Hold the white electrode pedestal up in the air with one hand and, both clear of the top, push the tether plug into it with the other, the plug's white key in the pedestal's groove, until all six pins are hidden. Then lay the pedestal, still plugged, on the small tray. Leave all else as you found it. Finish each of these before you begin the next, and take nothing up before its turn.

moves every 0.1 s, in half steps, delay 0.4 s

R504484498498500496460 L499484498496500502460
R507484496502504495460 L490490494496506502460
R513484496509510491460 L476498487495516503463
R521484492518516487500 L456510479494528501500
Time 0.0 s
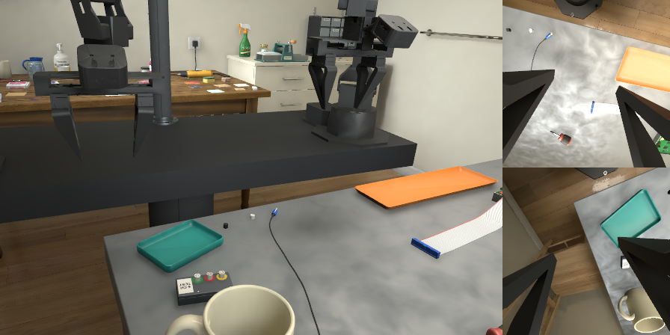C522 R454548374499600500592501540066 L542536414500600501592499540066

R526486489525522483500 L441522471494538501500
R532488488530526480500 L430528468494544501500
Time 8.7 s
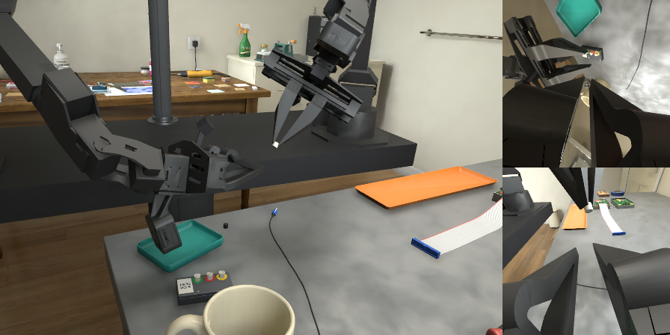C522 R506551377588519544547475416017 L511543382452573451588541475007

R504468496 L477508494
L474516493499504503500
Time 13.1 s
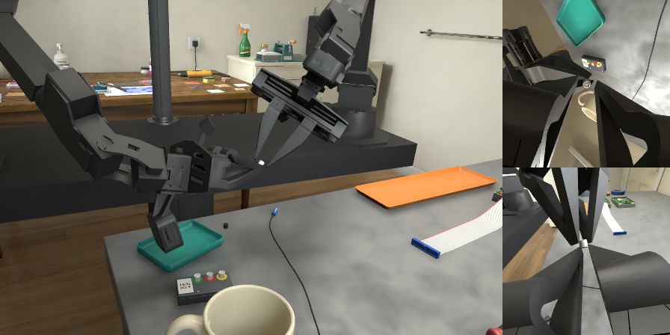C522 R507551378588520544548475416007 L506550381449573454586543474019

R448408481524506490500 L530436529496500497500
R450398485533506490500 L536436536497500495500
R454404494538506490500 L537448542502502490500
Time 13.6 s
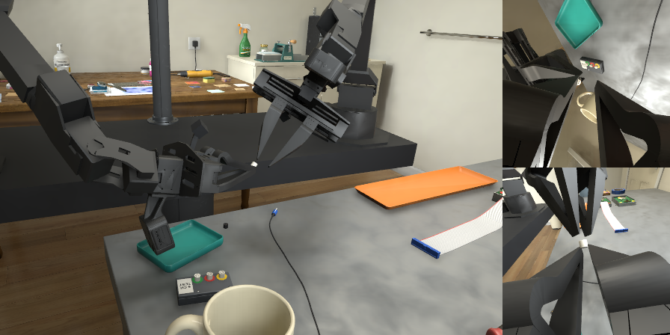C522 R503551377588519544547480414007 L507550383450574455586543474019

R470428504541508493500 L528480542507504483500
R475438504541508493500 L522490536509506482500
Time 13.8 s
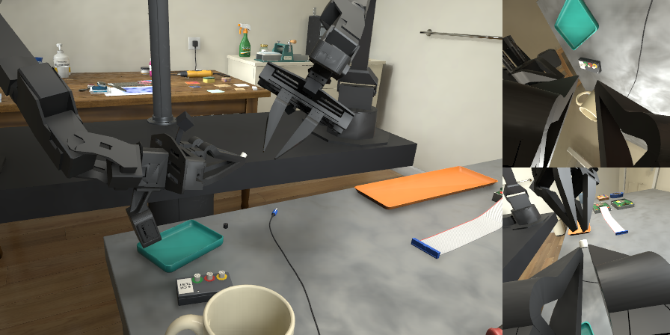C522 R499547376589514544546489412007 L510548386451575456587542475019

R479450506544508494500 L516500532511506481500
R479464508545506495500 L513508531513506480500
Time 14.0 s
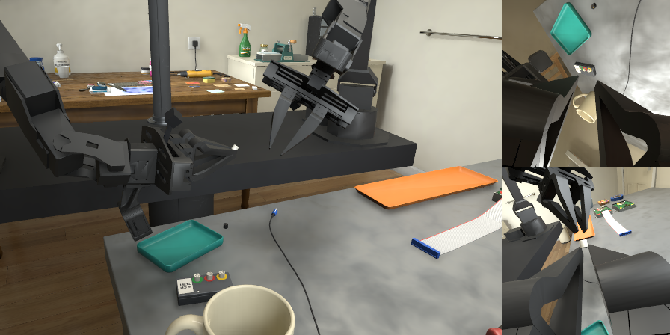C522 R496544376589509544544500410007 L512548389454579459589539475019

R482474509546506497500 L510514529513506480500
R484484508546506497500 L507516523513506480500
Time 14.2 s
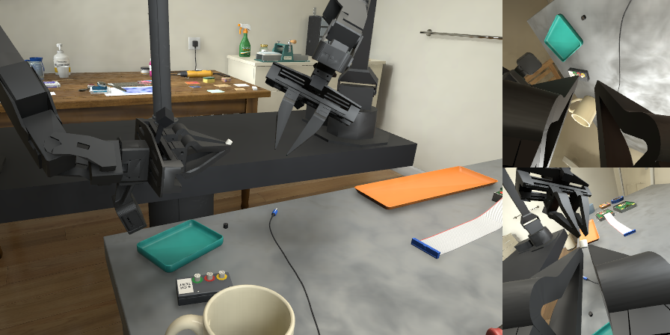C522 R494543377590504543542511410007 L515550392458583462591535476019

R487492509547506499500 L503518519513506480500
R489500510547508499500 L498516514513506480500
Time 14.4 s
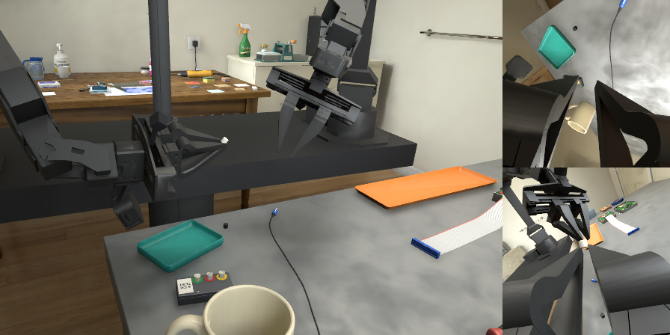C522 R493542377591500541540523411007 L516552395462586467592531476019

R492508511547508501500 L497516513513506480500
R493510513547508501500 L496516511513506480500
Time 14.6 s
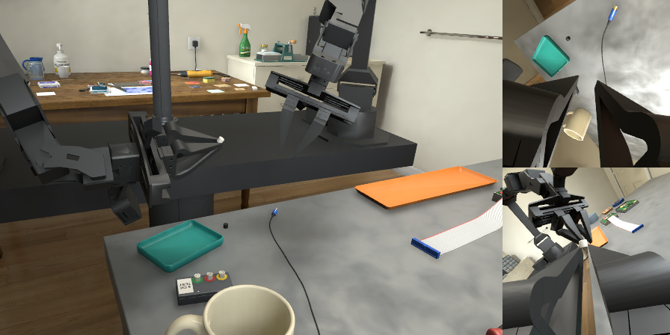C522 R491542377592495539538534414007 L517554398467590471593527476019

R495508512549506500500 L496518509511506481500
R495508512549506500500 L493518508511506481500
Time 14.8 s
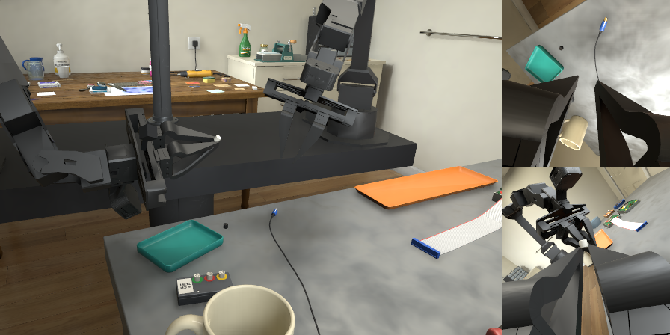C522 R490542378593491537537544418007 L518556400472593475594523476019

R496508509547506499500 L490518507512506483500
R497506508547508499500 L489518505510504484500
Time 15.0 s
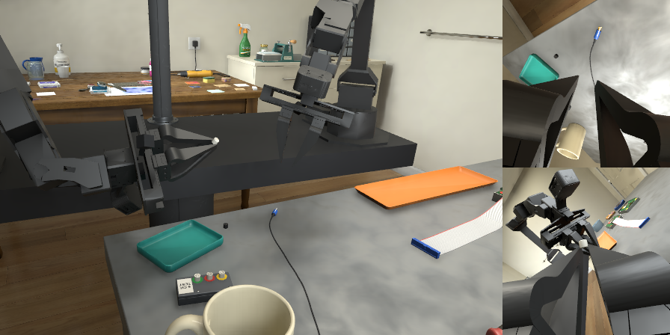C522 R490543378594487533534555424007 L518559401476595480595518475019

R497506508547508499500 L490520503510504484500
R500504509547508501500 L489520501508504485500
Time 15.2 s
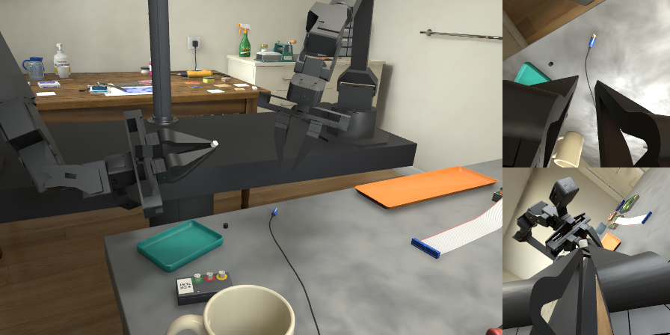C522 R489544379594484529532564431007 L518561402481597484596514474019

R503500510547506499500 L488520499509504487500
R504492509544506498500 L487520497507504487500
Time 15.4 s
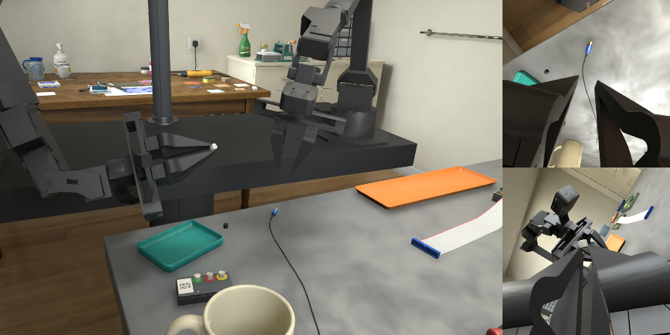C522 R489545380595481525531573439007 L518564404486598488596510474019

R505482506541506497500 L487520496506504490500
R505474506538506496500 L488520495506504490500
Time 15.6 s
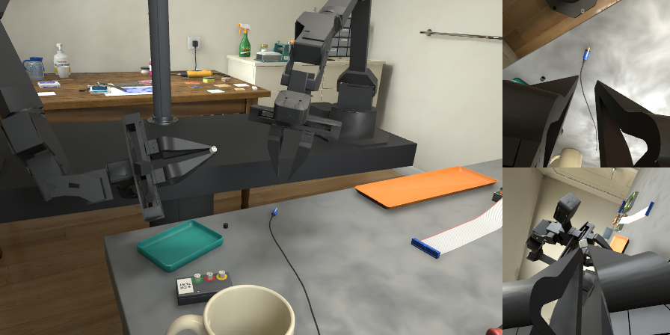C522 R489546380596479520529580448007 L518566404491599492596507473019

R505466506533506495500 L487518493504504491500
R505460506529504495500 L487518493
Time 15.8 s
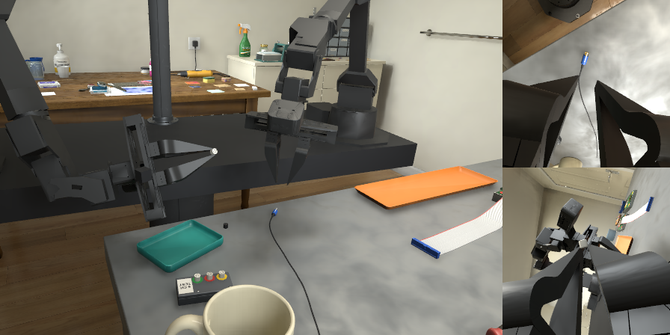C522 R489546380596477516528586458007 L517569405495600495596504472019

R505458506523504493500 L488516490500502496500
R506454504519504493500 L492514493
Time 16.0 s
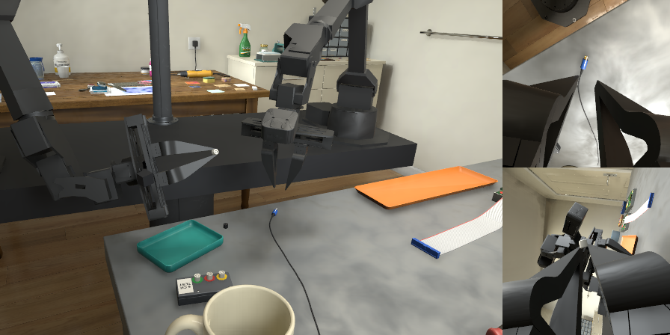C522 R490546381596476512527591467007 L517571405498600498596501471019

R506452504514504493500 L494510492
L494502492
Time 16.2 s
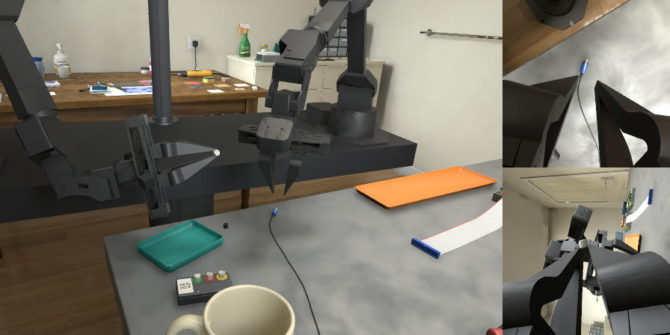C522 R490547381597475508526594476007 L517574405501600500596499470019

R502454504503500492500
R501454502
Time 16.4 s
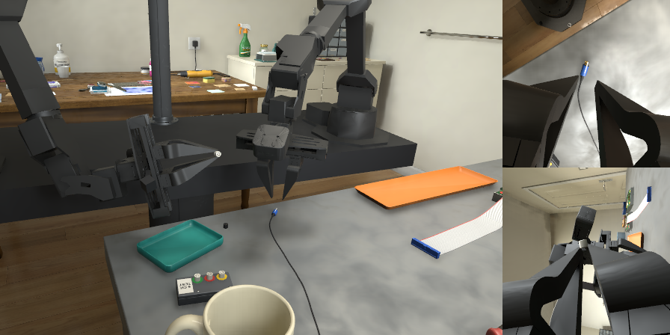C522 R490547381597475505525595482007 L516576405502600501595498470019

hold
L494496496498500501497
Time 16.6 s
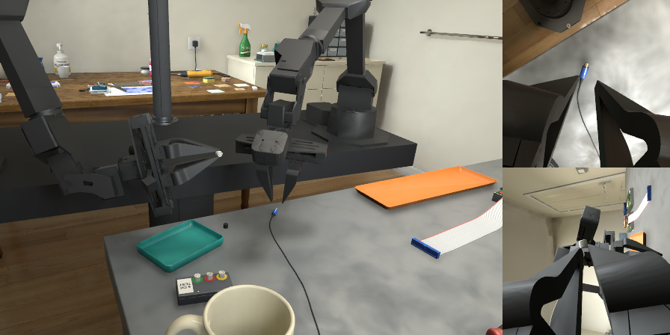C522 R491547381597476502524596486007 L516577405503600501595498470019

L493506499498502501500
L494514501
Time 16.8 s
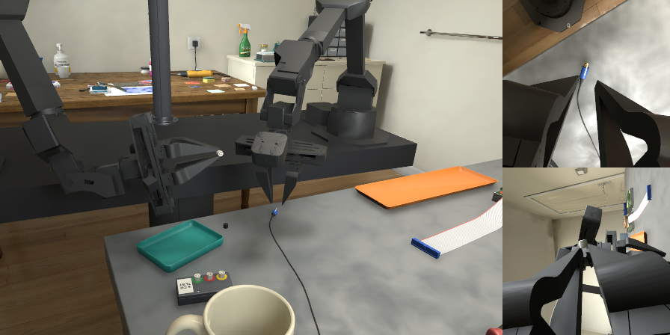C522 R491547382597476502524596487007 L516578405503600501595498470019

L492518502499504503500
L493520504
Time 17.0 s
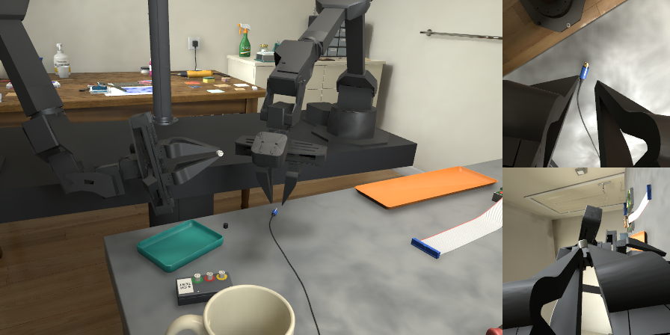C522 R491547382597476502524596488007 L516578405503600501595498470018

L492518502499504503500
L494514501498504501500
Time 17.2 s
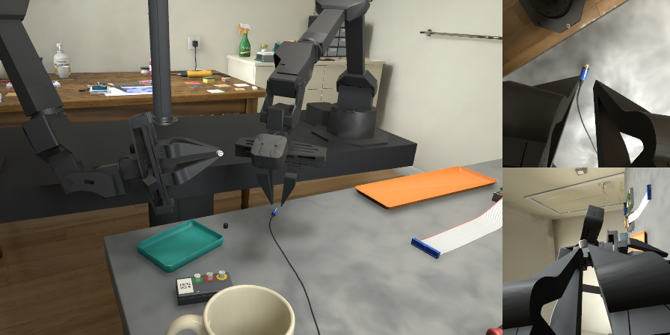C522 R491547382597476502524596488007 L516579405503600501595498470016

L494508501
L496504500
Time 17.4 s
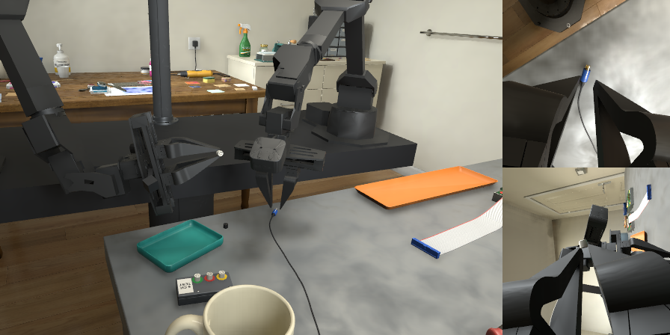C522 R491547382597476502524596488007 L516581405502600501595498469016

hold
L498496496
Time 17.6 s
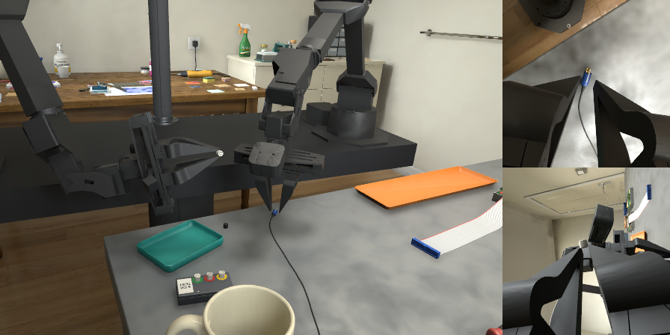C522 R491547382597476502524596488007 L515582405502600501595498468016

hold
hold
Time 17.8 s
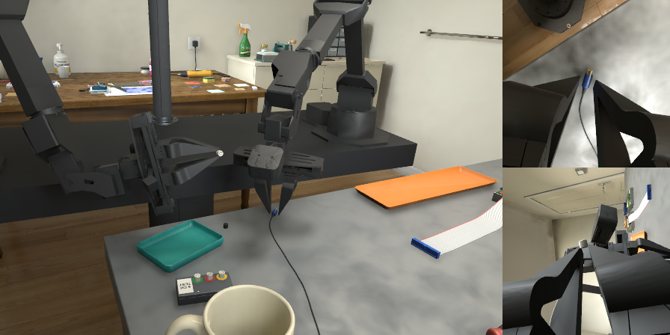C522 R491546382597476502524596488007 L515583405502600501595498468016

L498492496
hold
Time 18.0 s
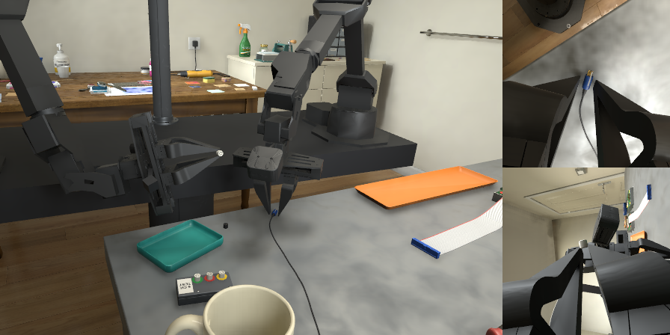C522 R491546382597476502524596488007 L515584405502600501595498468016

L497486495496500502500
L496474488493500504500
L495468485491502504500
L495470485
L494474487
L494474487493500504500
L495474489
hold
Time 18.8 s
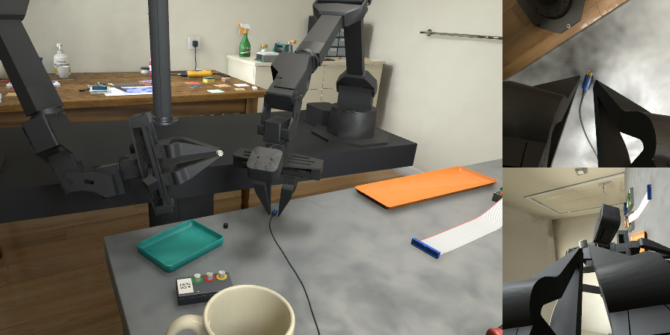C522 R491546382597476502524596488007 L515584405502600501595498467016

hold
L496474491493500504484
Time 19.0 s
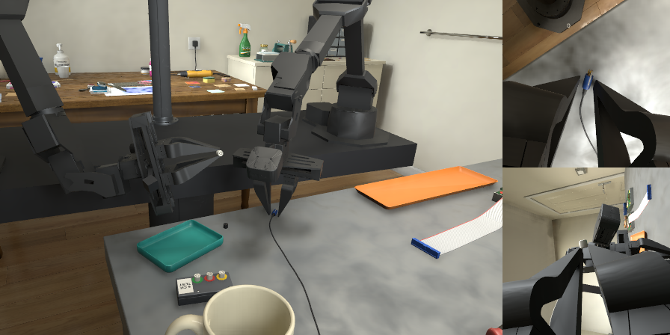C522 R491546382597476502524596488007 L515584405502600501594498467016

hold
hold
hold
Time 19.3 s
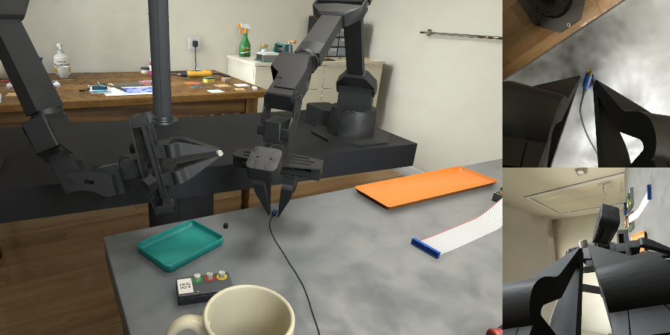C522 R491546382597476502524596488007 L515584405502600501594498467016

L496460488494498505500
L493426481491494509500
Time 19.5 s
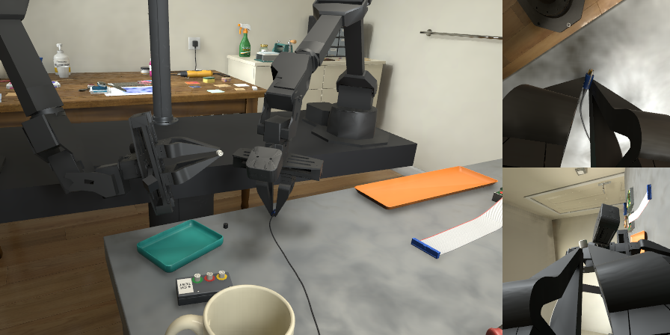C522 R491546382597476502524596488007 L515584405502600500594498467006

L489390470489488514500
L480356452483480524500
L474342439479474533500
L470348432477470538500
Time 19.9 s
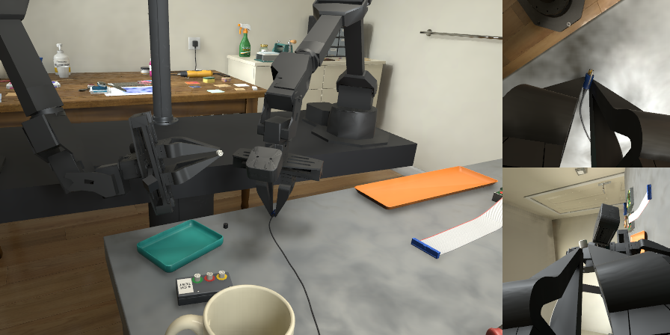C522 R491546382597476502524596488007 L515584405502600500594498467007

L471362429478468540500
L471374429478466540500
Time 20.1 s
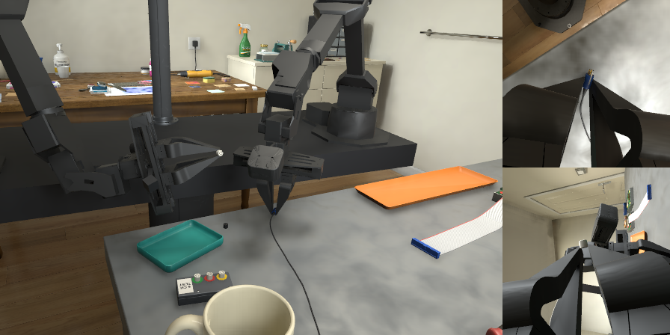C522 R491546382597476502524596488007 L515582405501600501595499469007

L469382428479466539500
L469386428479466539500
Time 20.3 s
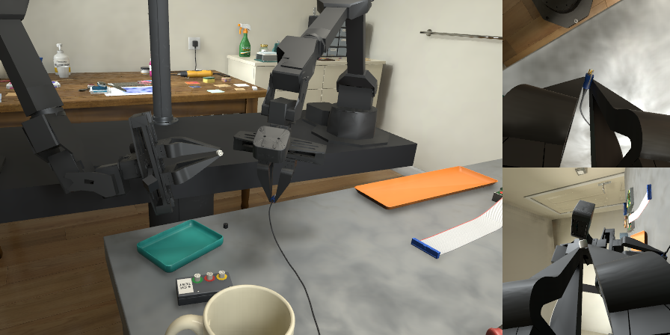C522 R491546382597476502524596488007 L513574401495600499597505475007

L468390431479466539500
L470398435479466539500
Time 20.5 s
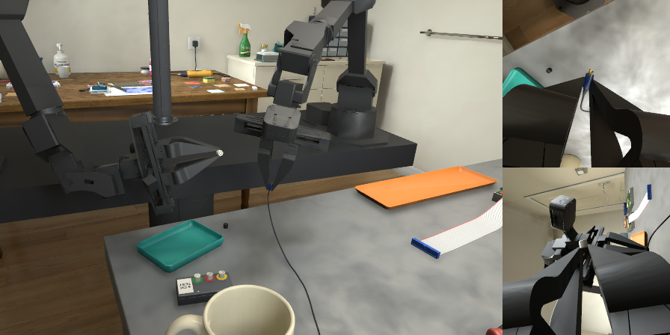C522 R491546382597476502524596488007 L511567397486599495598512483007

L470402437479466539500
L470400441478468540500
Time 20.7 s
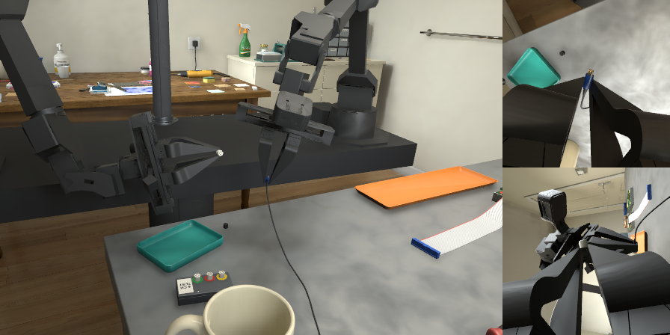C522 R491546382597476502524596488007 L510562393479597491597521491007

L469400446479468538500
L469402455479470535500
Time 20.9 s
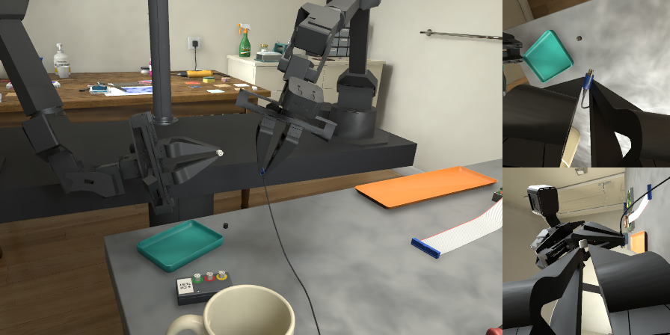C522 R491546382597476502524596488007 L507557388471595486596529499007

L470402463480474532500
L472402471479478530500
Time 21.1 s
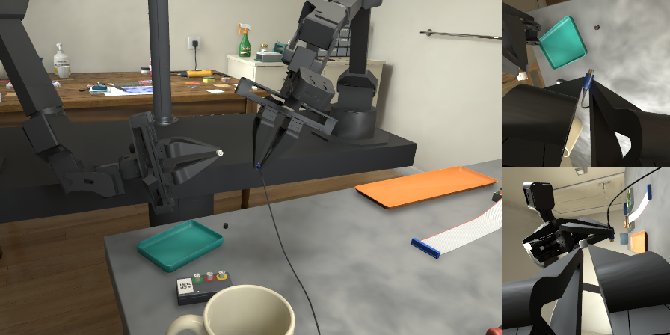C522 R491546382597476502524596488007 L505553384464591480592538507007

L473404482479482526500
L473414496482486522500
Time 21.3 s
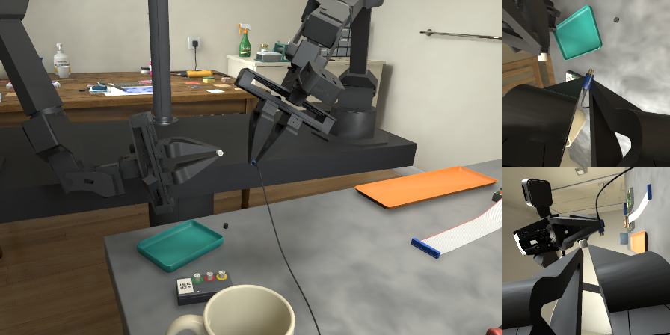C522 R491546382597476502524596488007 L503551380458587474588546514007

L476428505486490516500
L481436507488494513500
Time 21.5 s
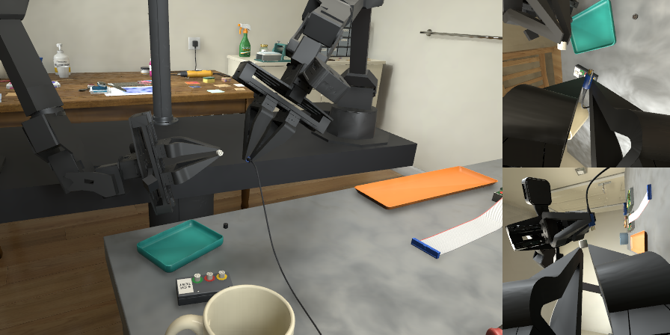C522 R491546382597476502524596488007 L501548378455584469583552520007

hold
hold
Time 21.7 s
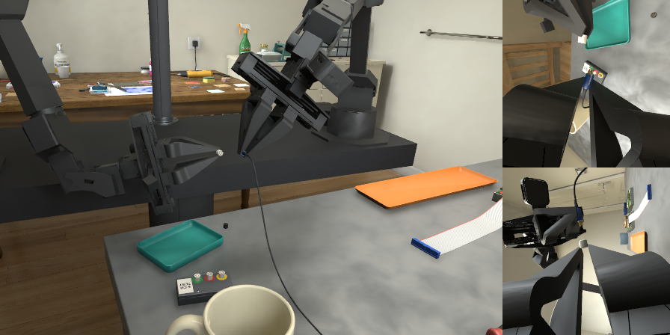C522 R491546382597476502524596488007 L499545376451580464578558522007

hold
hold
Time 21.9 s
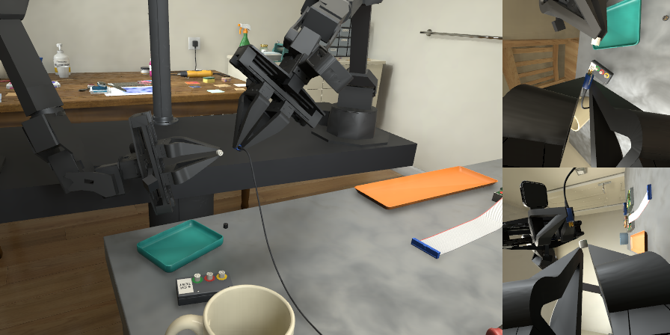C522 R491546382597476502524596488007 L497544376450577461576561524007

R500464500498500492500 L494452505490496503500
R502470499499500494500 L492460506489492501500
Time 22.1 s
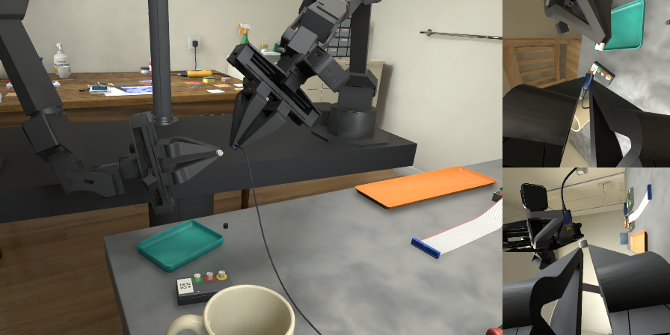C522 R491546382597476502524596488007 L497543376449577461575562524007

L490464507489490501500
R502472499 L490464507487490502500
L490460507487492502500
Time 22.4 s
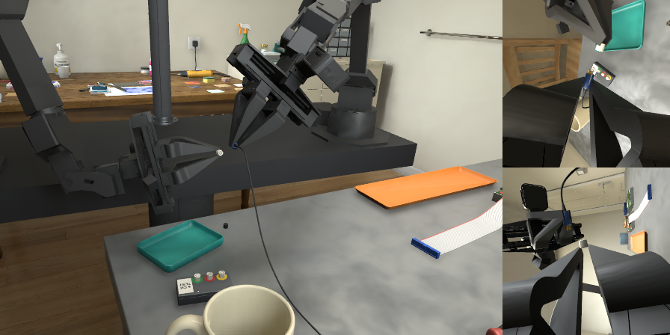C522 R491546382597476502524596488007 L496543376449577460574562525007

L490456507487494502500
L491452504
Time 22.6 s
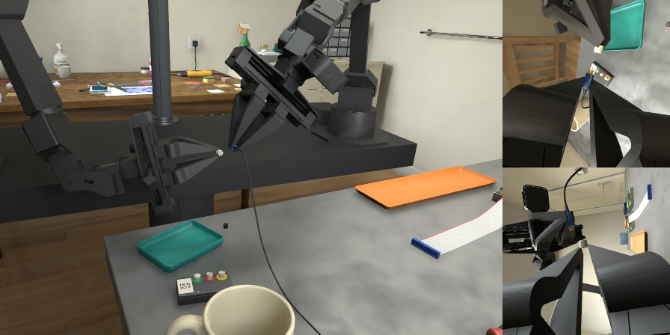C522 R491546382597476502524596488007 L496545376451577459574561526007

L493450504488496504500
L496446500
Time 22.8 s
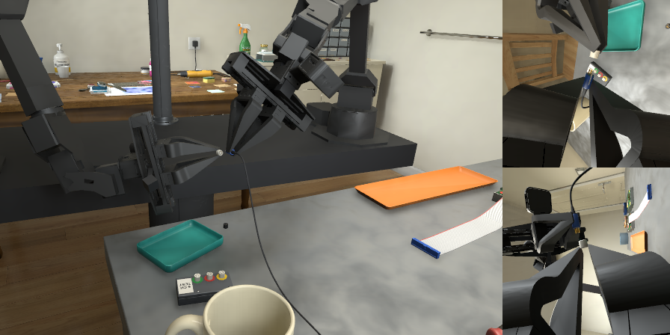C522 R491546382597476502524596488007 L496546377453577458574561528007

L497442499
hold
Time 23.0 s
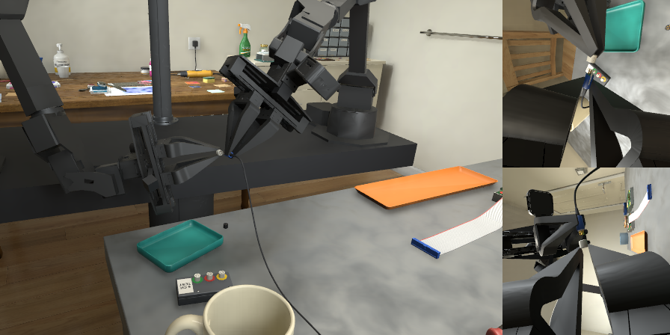C522 R491546382597476502524596488007 L495547377454577456574560529007

hold
R503468501 L496444500492500506500
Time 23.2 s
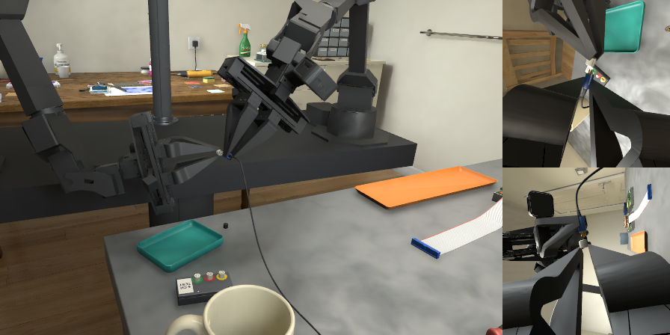C522 R491546382597476502524596488007 L495548377455577456574560530007

R503466501499498494500 L496450500
R503470501500498496500 L496456500495500507500
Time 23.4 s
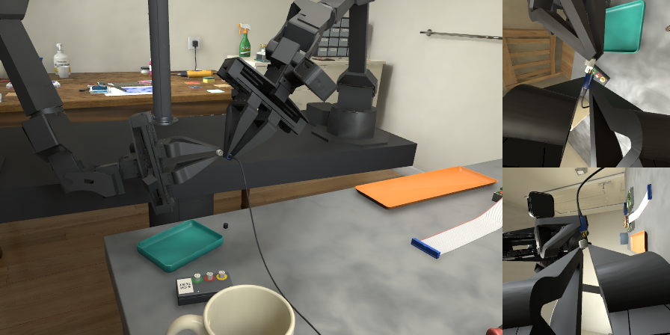C522 R491546382597476502524596488007 L495548377455578455574560530007

R503474501 L495462498
R503474501 L496464497
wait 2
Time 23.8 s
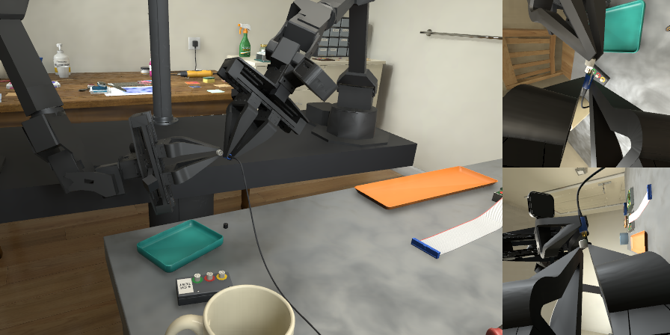C522 R491546382597476502524596488007 L495548377455577455574560530007

R503472496497502495500 L497468499495500503500
R503470496 L495470503496500500500
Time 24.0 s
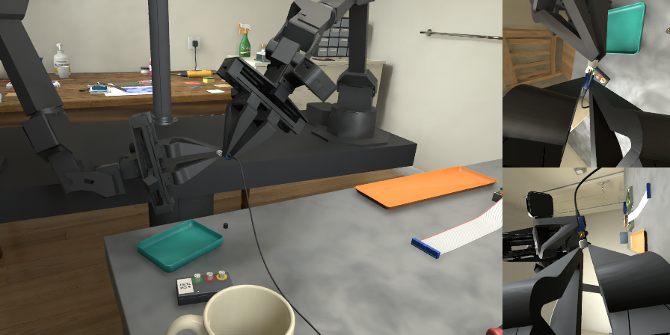C522 R491547382597476503524596489007 L494548378454577456573561530007

R503468492497504495500 L493472504496502500500
R502466490 L488472508
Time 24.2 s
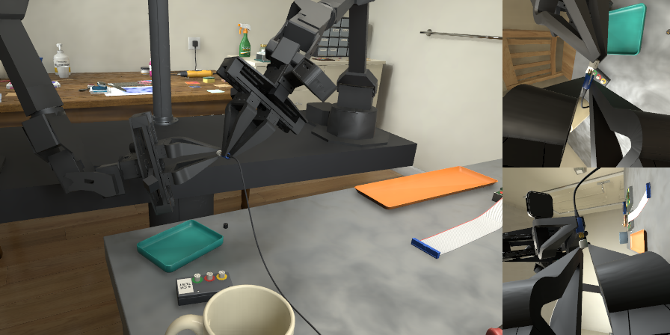C522 R491547382597476503524596489007 L494548378454577456573561530007

R501462484498504492500 L483474511496504502500
R499460480497506490500 L479476515499504503500
R498458479 L477476516
